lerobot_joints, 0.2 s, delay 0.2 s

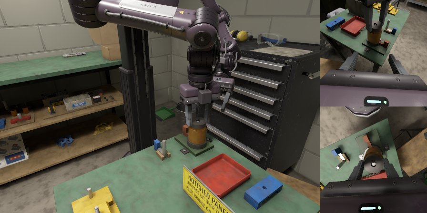R joints 57 23 -78 72 -78 -28 153, 485 -100 881, 0 0 -100, 34 94 0, 51. L joints 7 38 -46 94 -27 -3 -158, 429 21 875, 35 -76 -55, -91 -42 0, 80. Torso joints 873. Base. Camera 860 -488 1197, -75 49 -44, 57 82 -4
{"right_j1.pos": 56.7, "right_j2.pos": 22.8, "right_j3.pos": -78.1, "right_j4.pos": 72.3, "right_j5.pos": -77.8, "right_j6.pos": -28.3, "right_j7.pos": 152.9, "right_grip.pos": 47, "left_j1.pos": 7.2, "left_j2.pos": 38.3, "left_j3.pos": -46.4, "left_j4.pos": 93.6, "left_j5.pos": -27.3, "left_j6.pos": -2.5, "left_j7.pos": -158.1, "left_grip.pos": 73, "t1.pos": 872.8, "forward.pos": 0.0, "left.pos": 0.0, "turn_left.pos": 0.0}

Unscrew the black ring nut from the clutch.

{"right_j1.pos": 58.4, "right_j2.pos": 23.4, "right_j3.pos": -81.1, "right_j4.pos": 72.9, "right_j5.pos": -76.0, "right_j6.pos": -26.0, "right_j7.pos": 142.2, "right_grip.pos": 38, "left_j1.pos": 7.3, "left_j2.pos": 38.2, "left_j3.pos": -46.4, "left_j4.pos": 93.4, "left_j5.pos": -27.3, "left_j6.pos": -2.5, "left_j7.pos": -158.1, "left_grip.pos": 73, "t1.pos": 873.5, "forward.pos": -0.1, "left.pos": -0.2, "turn_left.pos": 0.0}
